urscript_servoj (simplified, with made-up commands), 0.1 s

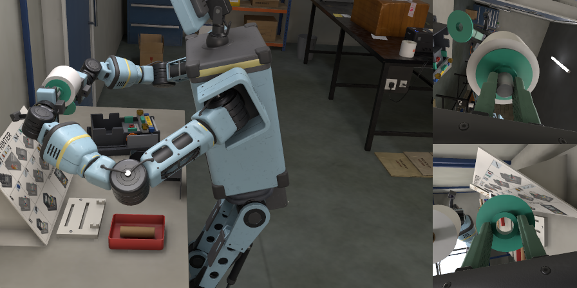R joints 62 46 -44 91 118 -52 16, 558 -155 249, 27 92 -29, 17 -34 -92, 34. L joints 72 35 -45 85 138 -58 23, 537 72 369, -1 -100 2, 0 2 100, 20. Torso joints 488. Base. Camera 173 1577 959, -8 -90 -44, -100 6 7
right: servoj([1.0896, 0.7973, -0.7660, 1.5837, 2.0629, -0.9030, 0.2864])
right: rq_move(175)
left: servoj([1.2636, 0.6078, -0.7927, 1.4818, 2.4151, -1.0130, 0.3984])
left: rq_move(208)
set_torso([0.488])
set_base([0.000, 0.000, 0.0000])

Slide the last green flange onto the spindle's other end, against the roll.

right: servoj([0.9843, 0.7909, -0.6497, 1.6450, 2.2430, -0.8504, 0.3469])
right: rq_move(254)
left: servoj([1.2516, 0.6030, -0.7817, 1.4826, 2.4280, -1.0088, 0.3864])
left: rq_move(255)
